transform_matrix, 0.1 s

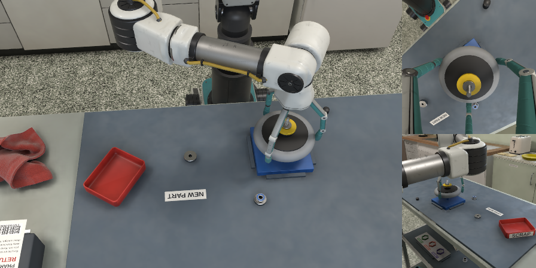R 569 37 79, 0 0 -100, 93 37 0, 147, tips 0 -80 199, 69 40 199, -69 39 199. Camera 1156 -205 928, -58 4 -81, 9 100 -2
matrix: -0.371 0.929 -0.003 0.569 0.929 0.371 0.000 0.037 0.001 -0.002 -1.000 0.079; gripper: 0.147; thumb: 0.000 -0.080 0.199; index: 0.069 0.040 0.199; middle: -0.069 0.039 0.199

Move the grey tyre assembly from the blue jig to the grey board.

matrix: -0.370 0.929 -0.002 0.569 0.929 0.370 0.000 0.037 0.001 -0.002 -1.000 0.080; gripper: 0.128; thumb: 0.000 -0.056 0.201; index: 0.041 0.024 0.202; middle: -0.042 0.024 0.202
